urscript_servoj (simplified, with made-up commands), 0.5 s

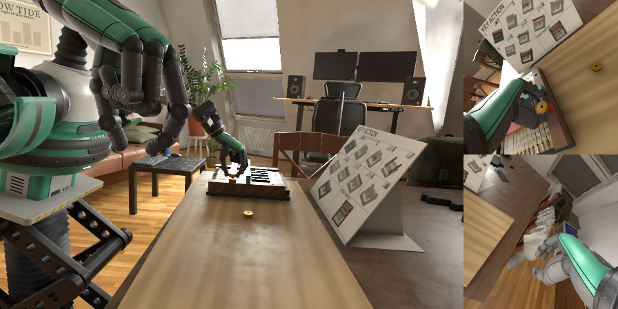R joints 143 97 -92 123 -91 90 -154, 419 -383 304, 1 0 -100, 100 -1 1, 22, tips 15 28 124, 24 65 125, 6 65 125, -10 40 66, -22 39 59. L joints 96 97 -89 140 55 -64 59, 428 313 92, -2 0 -100, -99 -14 2, 20, tips 16 -30 124, 24 -65 126, 6 -65 125, -10 -40 64, -21 -39 57. Torso joints 166. Base. Camera 545 -659 352, -12 97 -20, 99 14 5
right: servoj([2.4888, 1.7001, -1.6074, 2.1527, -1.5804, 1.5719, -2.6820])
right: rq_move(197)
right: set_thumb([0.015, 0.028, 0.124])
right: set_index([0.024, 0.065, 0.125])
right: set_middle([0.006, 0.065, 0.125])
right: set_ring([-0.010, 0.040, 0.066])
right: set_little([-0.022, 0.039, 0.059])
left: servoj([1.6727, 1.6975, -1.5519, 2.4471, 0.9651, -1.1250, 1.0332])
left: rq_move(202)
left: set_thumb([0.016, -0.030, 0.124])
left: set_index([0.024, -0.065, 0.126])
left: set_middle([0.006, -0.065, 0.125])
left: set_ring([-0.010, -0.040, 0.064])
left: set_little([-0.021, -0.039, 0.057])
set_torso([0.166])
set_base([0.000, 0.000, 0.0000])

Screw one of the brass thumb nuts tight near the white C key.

right: servoj([2.4886, 1.6986, -1.6076, 2.1523, -1.5812, 1.5719, -2.6812])
right: set_thumb([0.014, 0.028, 0.124])
right: set_little([-0.021, 0.039, 0.059])
left: servoj([1.6383, 1.7148, -1.5073, 2.1573, 1.8199, -0.8949, -0.4648])
left: rq_move(242)
left: set_thumb([0.015, -0.040, 0.121])
left: set_index([0.023, -0.059, 0.124])
left: set_middle([0.006, -0.059, 0.123])
left: set_ring([-0.010, -0.040, 0.058])
left: set_little([-0.020, -0.040, 0.053])
set_base([0.000, 0.000, -0.0001])
